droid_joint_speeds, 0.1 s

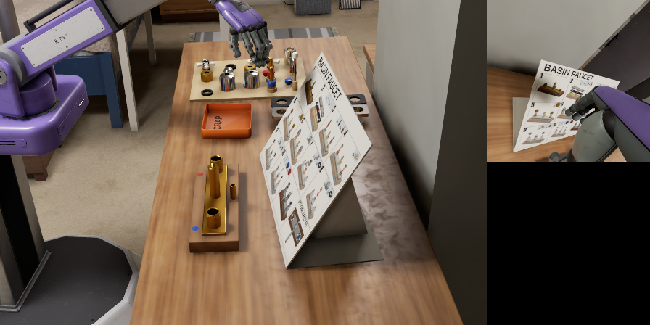R joints 12 118 131 -11 -83 17, 682 -158 275, 0 0 -100, 86 -52 0, 61, tips 15 10 122, 21 85 123, 4 87 123, -12 88 120, -28 90 104. Torso joints 530. Camera 832 -1480 824, -11 84 -53, 99 11 -4

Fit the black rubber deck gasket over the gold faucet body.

[-0.50, -0.24, 0.007, -0.67, -0.12, 1.14, 0.42, -0.009, -0.217, 0.030, 0.010, 0.129, 0.003, 0.000, 0.044, 0.010, 0.000, 0.000, 0.000, 0.000, 0.000, 0.000, 0.000]
